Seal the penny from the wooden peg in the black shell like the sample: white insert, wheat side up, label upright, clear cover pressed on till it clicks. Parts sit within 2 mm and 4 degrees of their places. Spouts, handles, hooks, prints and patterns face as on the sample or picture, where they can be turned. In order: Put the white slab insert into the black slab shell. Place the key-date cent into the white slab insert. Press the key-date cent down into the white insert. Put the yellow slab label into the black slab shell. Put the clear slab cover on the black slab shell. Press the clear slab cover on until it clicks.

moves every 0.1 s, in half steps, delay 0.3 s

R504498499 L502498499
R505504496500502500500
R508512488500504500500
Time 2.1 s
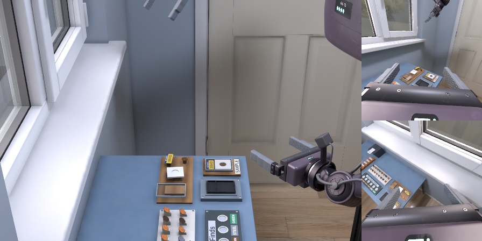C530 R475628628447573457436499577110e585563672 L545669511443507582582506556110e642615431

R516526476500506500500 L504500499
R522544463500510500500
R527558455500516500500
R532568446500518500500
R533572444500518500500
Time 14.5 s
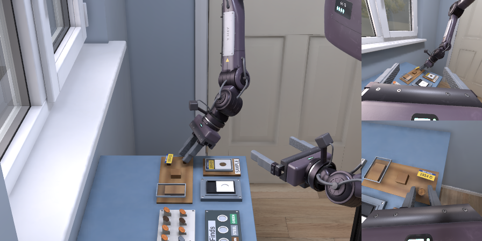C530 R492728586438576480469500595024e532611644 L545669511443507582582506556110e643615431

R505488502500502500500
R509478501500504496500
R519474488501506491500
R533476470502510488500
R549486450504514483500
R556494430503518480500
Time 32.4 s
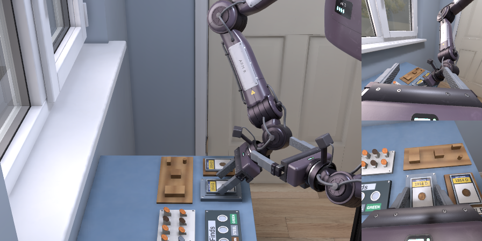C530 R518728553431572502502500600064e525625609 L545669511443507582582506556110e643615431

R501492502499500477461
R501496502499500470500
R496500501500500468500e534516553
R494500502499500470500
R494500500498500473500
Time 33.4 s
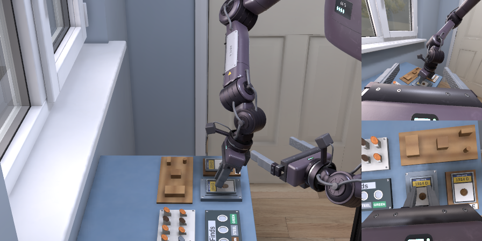C530 R517727553464593500502500600025e534629627 L545669511443507582582506556110e643615431

R502502499
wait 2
R503510501
R503516501
R503524501
R503530501
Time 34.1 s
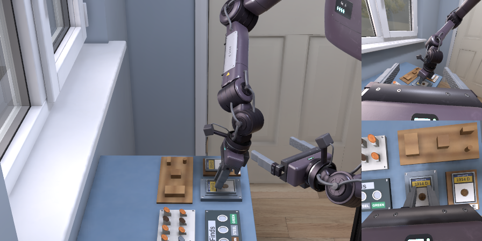C530 R517728553466594501502500600025e535630627 L545669511443507582582506556110e642615431

R503532501
R503536501
hold
hold
R503526501
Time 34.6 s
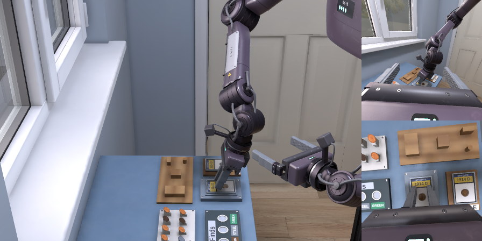C530 R517728553464593501502500600025e534630626 L545669511444507582583506556110e642615431

R503512501
R503492501500500500500
R507470501500500504540
R513448499500500515540
R518440501500500526540
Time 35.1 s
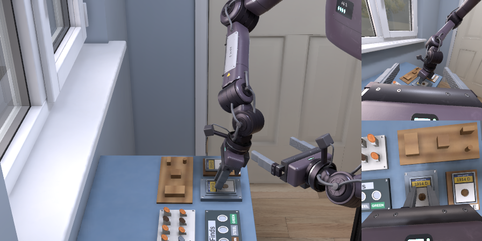C530 R517728553465594501502500600025e535630626 L545669511443507582582506556110e642615431

R520442501500500528540
R515448500500500526540
R511464500501500519536
R505478502500500511500
R505490502500500504500
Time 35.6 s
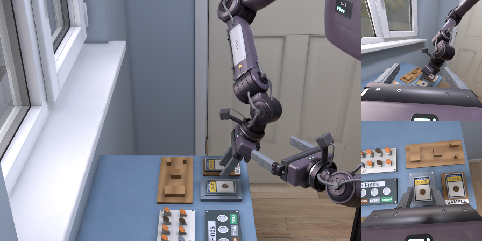C530 R520715553449586501502500600051e533627629 L545669511443507582582506556110e643615431

hold
hold
R501500502
hold
hold
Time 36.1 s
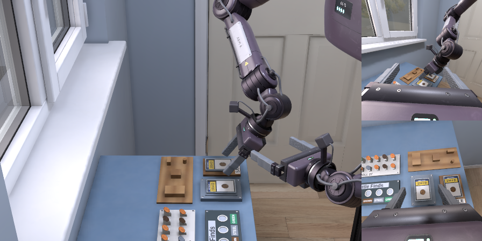C530 R521710553443582501502500600080e530624628 L545669511443507582582506556110e642615431

hold
hold
hold
hold
hold
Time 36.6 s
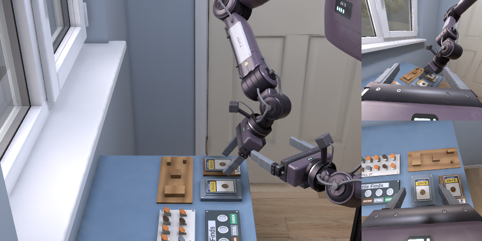C530 R521710553443582501502500600080e530624628 L545669511443507582582506556110e643615431

hold
hold
hold
hold
hold
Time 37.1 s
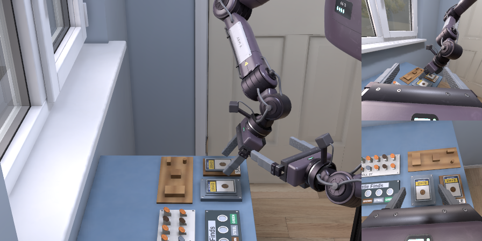C530 R521710553443582501502500600080e530624628 L545669511443507582582506556110e643615431

done
